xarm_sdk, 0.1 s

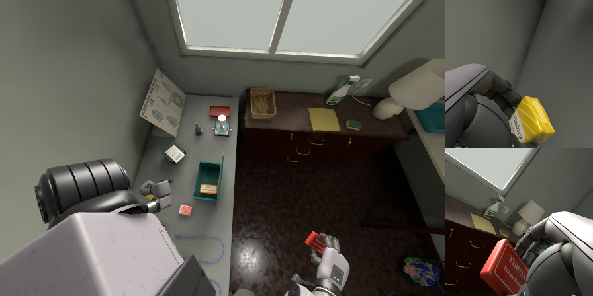R 409 -265 358, 43 9 -90, 88 19 44, 50, tips 15 14 124, 23 78 126, 5 79 125, -12 43 56, -28 40 51. L -63 416 65, -40 -9 -91, 32 -95 -5, 37, tips 15 -19 124, 23 -72 125, 5 -71 125, -11 -40 64, -27 -38 58. Base. Camera 198 46 1011, 26 31 -91, 77 -64 0
right.set_servo_cartesian([409.4, -265.4, 358.2, 154.2, -0.1, 101.9])
right.set_gripper_position(439)
right.move_thumb(14.8, 13.9, 124.2)
right.move_index(23.3, 78.4, 125.6)
right.move_middle(5.0, 78.6, 125.4)
right.move_ring(-11.8, 42.7, 55.9)
right.move_little(-27.8, 40.3, 50.8)
left.set_servo_cartesian([-62.9, 415.7, 65.3, -177.2, 23.9, 19.9])
left.set_gripper_position(328)
left.move_thumb(14.9, -19.5, 124.5)
left.move_index(22.7, -71.7, 125.1)
left.move_middle(5.0, -71.3, 125.1)
left.move_ring(-11.4, -40.4, 63.7)
left.move_little(-27.1, -37.6, 57.7)
base.move(0.0, 0.0, 0.0)

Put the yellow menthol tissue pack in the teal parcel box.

right.set_servo_cartesian([409.5, -265.4, 358.4, 154.2, -0.1, 101.9])
right.set_gripper_position(306)
right.move_thumb(16.7, 36.9, 120.1)
right.move_index(22.8, 67.5, 123.9)
right.move_middle(4.5, 66.8, 122.6)
right.move_ring(-11.6, 42.8, 55.8)
right.move_little(-27.4, 39.5, 51.3)
left.set_servo_cartesian([-57.5, 413.4, 76.7, -178.5, 23.6, 11.7])
left.set_gripper_position(301)
left.move_thumb(15.2, -21.9, 124.1)
left.move_index(23.1, -70.3, 124.7)
left.move_middle(5.0, -70.0, 124.9)
left.move_ring(-11.4, -40.4, 63.9)
left.move_little(-27.3, -37.5, 57.4)
